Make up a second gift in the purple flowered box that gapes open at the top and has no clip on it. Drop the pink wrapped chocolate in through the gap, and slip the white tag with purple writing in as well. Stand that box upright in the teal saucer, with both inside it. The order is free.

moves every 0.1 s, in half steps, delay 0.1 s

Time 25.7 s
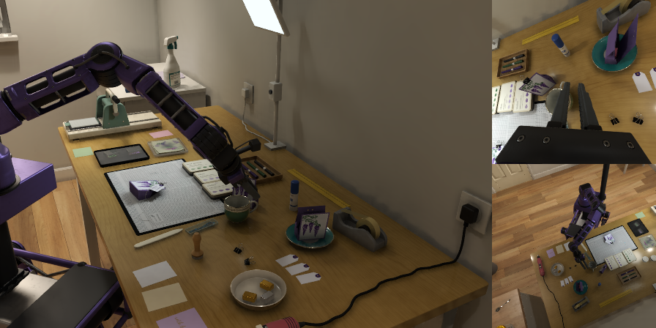C524 R503649532541577550526542413015e412563547

R398524546527488523500
R398524544527488523500
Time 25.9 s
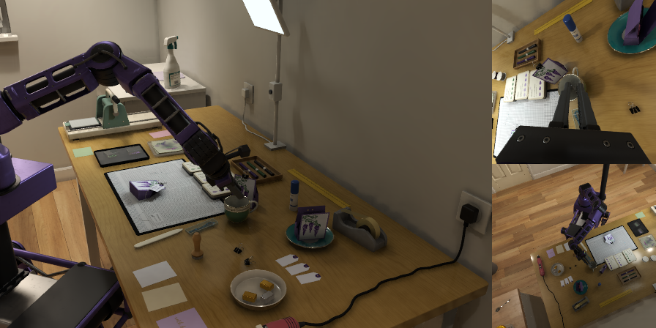C524 R495651535534575556526550417012e411563548

R398522546527486523500e501506508
R400522547527486523500e502518516
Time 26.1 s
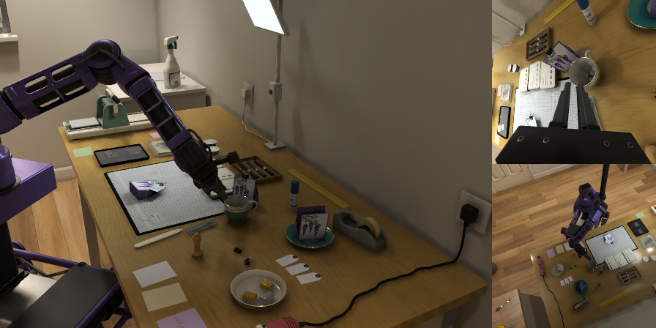C524 R481654542524570567525563426012e411563550

R400522545527488523500
R398522543527488523500
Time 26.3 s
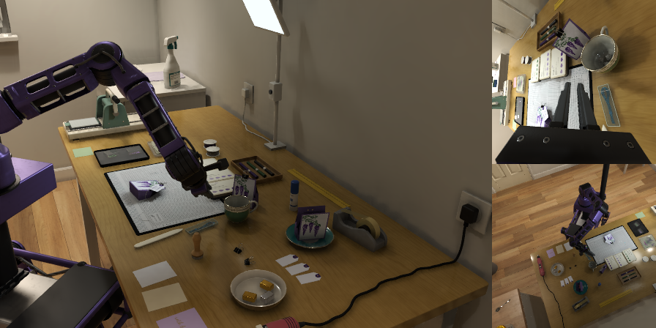C524 R473655545517566573523569432012e411564551

R398520543527486523500
R398520544527486523500
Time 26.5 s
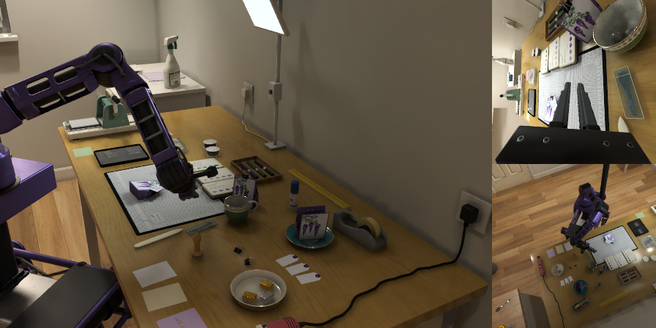C524 R459658551506558582518580442012e411566552

R400520543527488523500e508520497
R405520541525488523500e511520489
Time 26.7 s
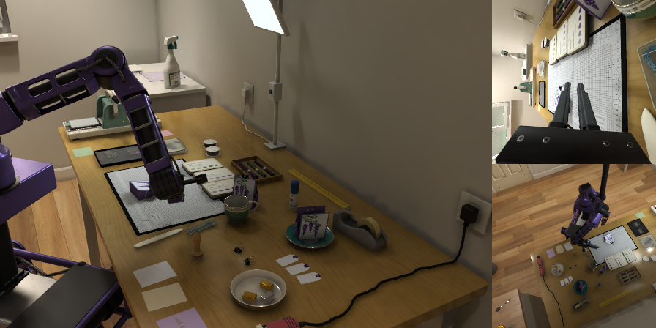C524 R451660555500551586515585449012e411567552

R413516536524488521500e512516485
R430512528520490516500e509514491
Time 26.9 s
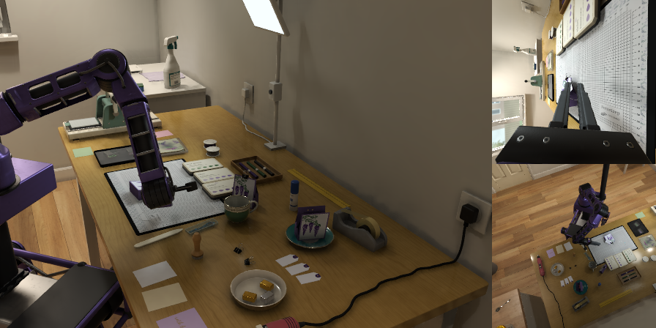C524 R438662560491541591509591460012e413569551

R454508519513494512500
R477504507
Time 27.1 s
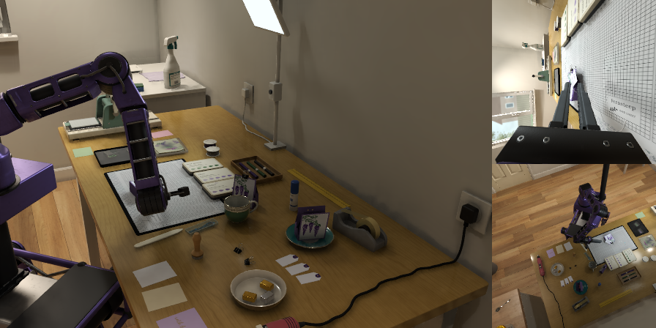C524 R433663563488535593505594465012e413571550

R492502501502498502500
hold
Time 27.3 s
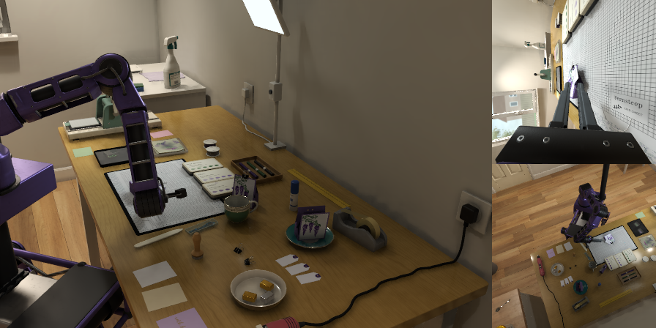C524 R432663563487535593505594466012e414571550

hold
R500514516
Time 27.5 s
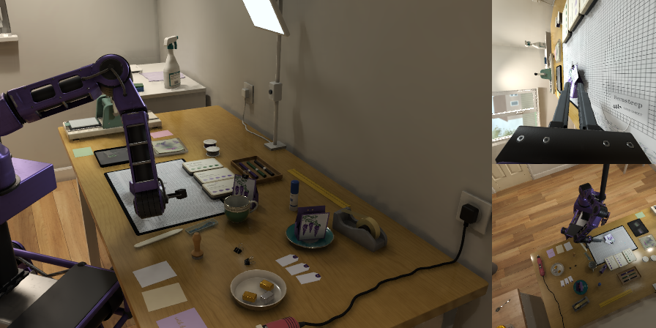C524 R432663563487534593505594466012e414572550

R499526530
R498528536
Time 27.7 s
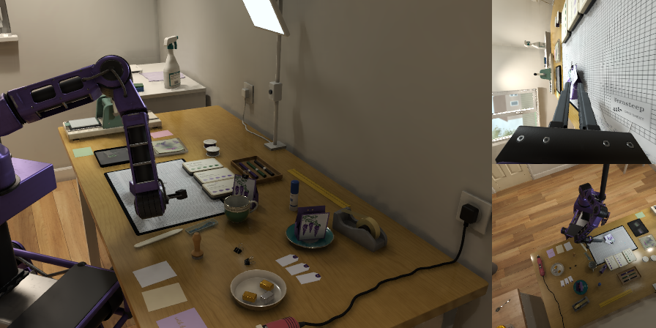C524 R432666566486534593505594466012e414573552

R496524534
R496518532
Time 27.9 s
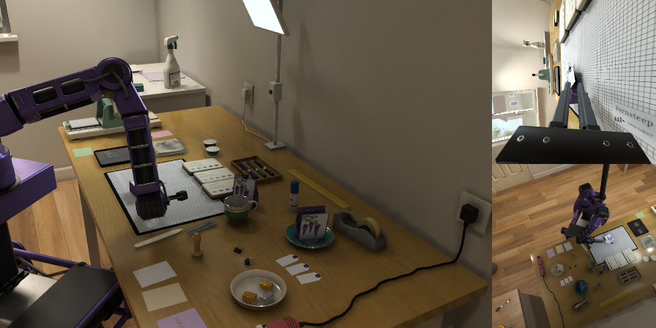C524 R431669570486534593505594466012e413575554

R497508526
R497504522
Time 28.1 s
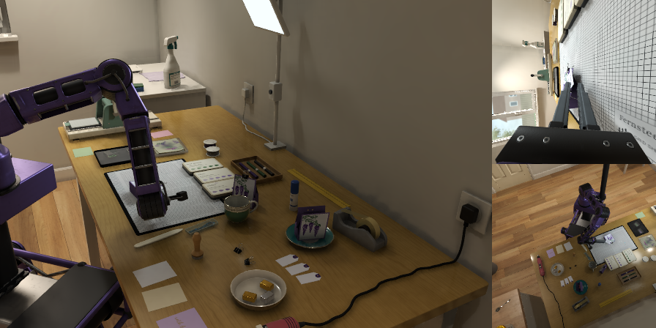C524 R431670572486534593505594466012e413575555

R497502522
R498494516
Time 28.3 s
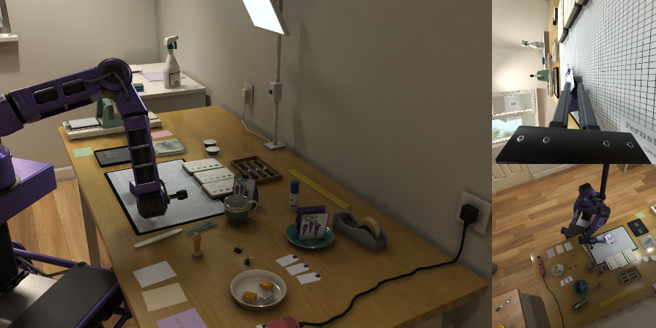C524 R431670574486535593505594466012e412575556

R499484510
R499480506
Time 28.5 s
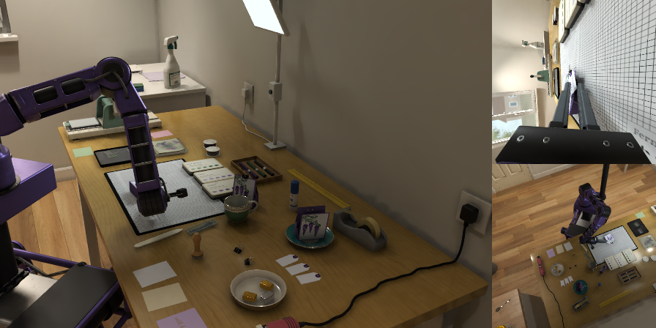C524 R431668576487535593505594466012e411574558

R498484504e496482498
R500490502
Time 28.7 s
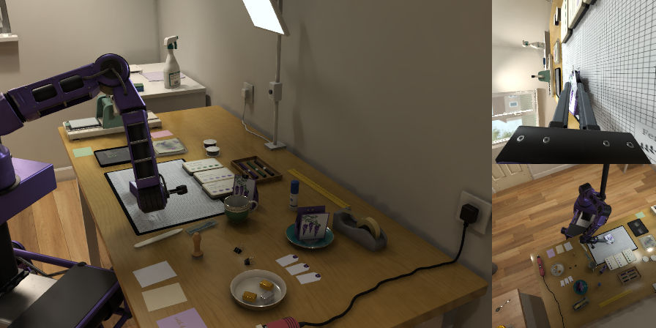C524 R430667577486535593505594466012e410573558

hold
hold
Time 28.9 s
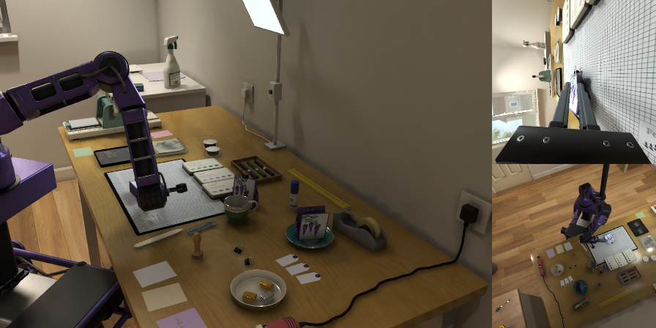C524 R430666577486535593505594466012e410571557

hold
R500500500500500500497
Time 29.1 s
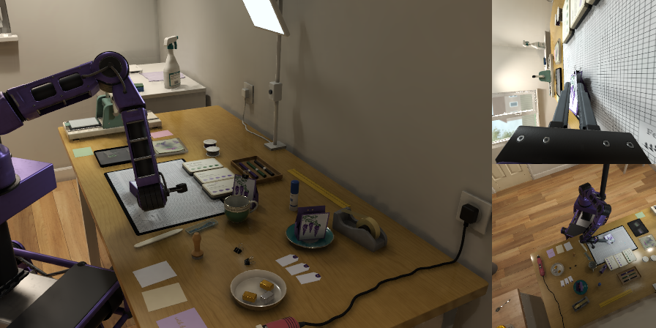C524 R430666577486535593505594466012e410571557

hold
R500500500500500500497
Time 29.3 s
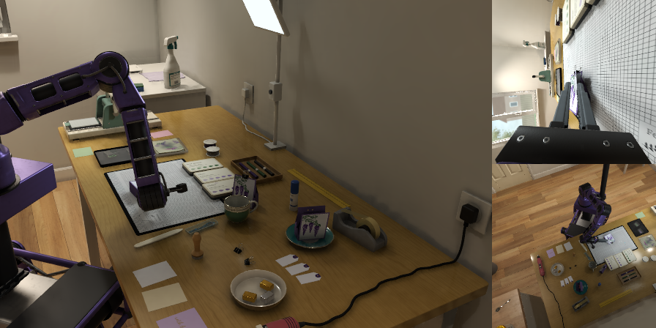C524 R430666577486535593505594466009e410571557

R500500500500500500497
hold
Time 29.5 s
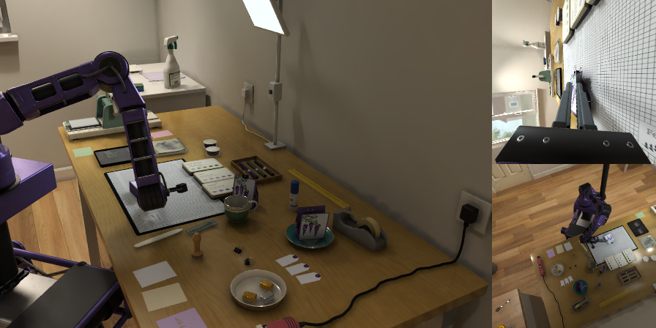C524 R430666577486535593505594466002e410571557

R500500500500500500497
hold
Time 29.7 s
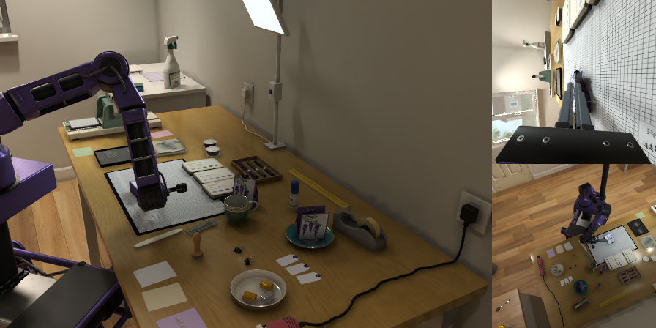C524 R430666577486535593505594466000e410571557

hold
hold
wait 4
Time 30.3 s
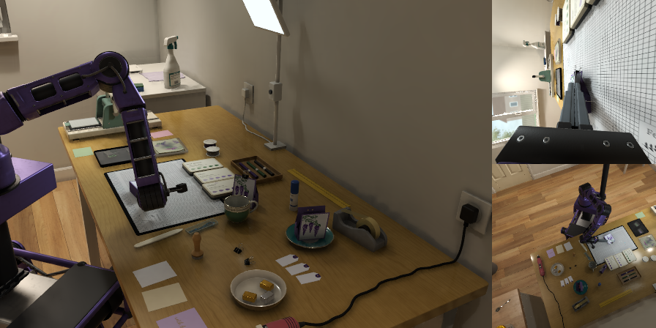C524 R430666577486535593505594466000e410571557

hold
hold
hold
